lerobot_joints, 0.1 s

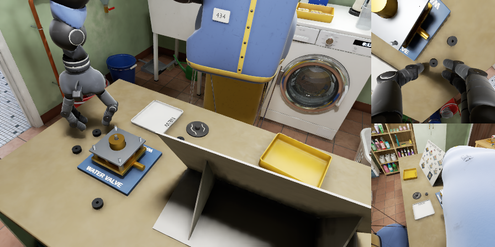R joints 128 45 -130 120 -68 17 -138, 660 -283 61, -1 0 -100, 46 -89 0, 44, tips 0 -34 176, 15 32 178, -15 33 178. Torso joints 581. Camera 1090 161 552, -71 -25 -66, -36 93 3
{"j1.pos": 127.7, "j2.pos": 44.5, "j3.pos": -129.6, "j4.pos": 120.1, "j5.pos": -67.7, "j6.pos": 16.8, "j7.pos": -137.8, "grip.pos": 29, "thumb_x.pos": 0.0, "thumb_y.pos": -33.7, "thumb_z.pos": 176.2, "index_x.pos": 15.2, "index_y.pos": 32.4, "index_z.pos": 178.1, "middle_x.pos": -15.2, "middle_y.pos": 32.6, "middle_z.pos": 178.2, "t1.pos": 581.1}

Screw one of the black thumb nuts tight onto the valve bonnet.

{"j1.pos": 125.8, "j2.pos": 45.2, "j3.pos": -128.0, "j4.pos": 120.4, "j5.pos": -68.6, "j6.pos": 15.0, "j7.pos": -138.3, "grip.pos": 29, "thumb_x.pos": 0.0, "thumb_y.pos": -33.3, "thumb_z.pos": 176.2, "index_x.pos": 15.2, "index_y.pos": 33.1, "index_z.pos": 178.1, "middle_x.pos": -15.2, "middle_y.pos": 32.4, "middle_z.pos": 178.1, "t1.pos": 581.9}
